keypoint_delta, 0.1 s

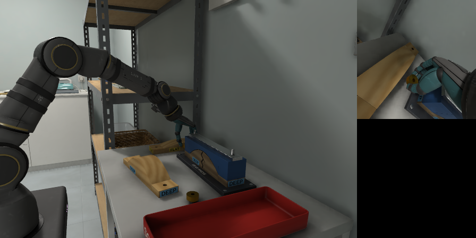R 28 260 820, 0 100 -1, 92 0 40, 22, tips 13 21 104, 18 56 105, 4 56 105. Base. Camera 1118, 0 20 98, 100 -1 0

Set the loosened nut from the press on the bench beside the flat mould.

R500518500514501506486501494t501514496i499490497m500495498 B500500500
